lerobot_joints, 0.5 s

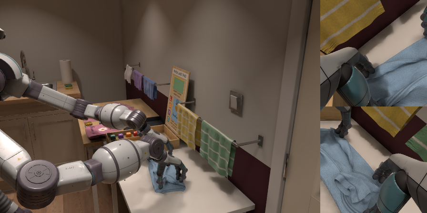R joints 80 35 -64 78 56 -53 12, 872 -147 823, -1 0 -100, 88 47 -1, 86, tips 21 5 153, 30 111 155, 6 111 154. L joints 75 26 -60 85 25 -75 55, 854 84 825, 0 1 -100, -100 -10 0, 81, tips 21 -7 152, 30 -109 154, 6 -108 154. Torso joints 476. Base. Camera 693 -1215 1543, 12 94 -31, 99 -13 -1
{"right_j1.pos": 79.7, "right_j2.pos": 35.2, "right_j3.pos": -63.7, "right_j4.pos": 78.5, "right_j5.pos": 55.8, "right_j6.pos": -53.4, "right_j7.pos": 11.5, "right_grip.pos": 72, "right_thumb_x.pos": 21.2, "right_thumb_y.pos": 5.1, "right_thumb_z.pos": 152.8, "right_index_x.pos": 29.7, "right_index_y.pos": 111.1, "right_index_z.pos": 154.6, "right_middle_x.pos": 5.6, "right_middle_y.pos": 111.2, "right_middle_z.pos": 154.2, "left_j1.pos": 74.8, "left_j2.pos": 26.5, "left_j3.pos": -59.6, "left_j4.pos": 85.3, "left_j5.pos": 24.9, "left_j6.pos": -74.7, "left_j7.pos": 55.3, "left_grip.pos": 68, "left_thumb_x.pos": 21.1, "left_thumb_y.pos": -6.7, "left_thumb_z.pos": 152.4, "left_index_x.pos": 30.1, "left_index_y.pos": -108.6, "left_index_z.pos": 154.1, "left_middle_x.pos": 6.0, "left_middle_y.pos": -108.0, "left_middle_z.pos": 154.3, "t1.pos": 476.0, "forward.pos": 0.0, "left.pos": 0.0, "turn_left.pos": 0.0}

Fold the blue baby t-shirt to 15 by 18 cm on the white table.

{"right_j1.pos": 78.7, "right_j2.pos": 35.9, "right_j3.pos": -63.5, "right_j4.pos": 80.7, "right_j5.pos": 52.3, "right_j6.pos": -54.5, "right_j7.pos": 17.0, "right_grip.pos": 72, "right_thumb_x.pos": 21.3, "right_thumb_y.pos": 4.8, "right_thumb_z.pos": 152.8, "right_index_x.pos": 29.6, "right_index_y.pos": 110.9, "right_index_z.pos": 154.6, "right_middle_x.pos": 6.6, "right_middle_y.pos": 111.6, "right_middle_z.pos": 155.1, "left_j1.pos": 75.1, "left_j2.pos": 26.6, "left_j3.pos": -59.8, "left_j4.pos": 84.4, "left_j5.pos": 26.3, "left_j6.pos": -72.2, "left_j7.pos": 51.9, "left_grip.pos": 67, "left_thumb_x.pos": 22.2, "left_thumb_y.pos": -7.7, "left_thumb_z.pos": 153.4, "left_index_x.pos": 29.1, "left_index_y.pos": -107.6, "left_index_z.pos": 155.1, "left_middle_x.pos": 5.0, "left_middle_y.pos": -108.9, "left_middle_z.pos": 155.2, "t1.pos": 475.8, "forward.pos": 0.1, "left.pos": 0.0, "turn_left.pos": 0.0}
